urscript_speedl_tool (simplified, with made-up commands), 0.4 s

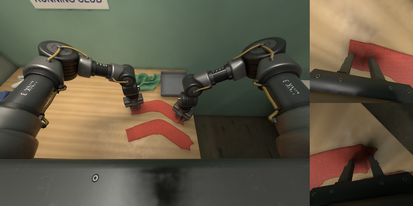R 158 652 308, 0 100 0, 77 0 -64, 40. L -127 651 377, 0 100 0, 96 0 30, 40. Base. Head 0 57. Camera 1516, 0 84 54, 100 0 0

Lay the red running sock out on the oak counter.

right: speedl(in_tool([0.000, -0.015, 0.000, 0.00, 0.00, 0.00]), a=5)
right: rq_move(191)
left: speedl(in_tool([0.000, 0.014, 0.000, -0.01, 0.00, 0.00]), a=5)
left: rq_move(192)
set_base([0.000, 0.000, 0.000])
set_head([0.00, 0.00])
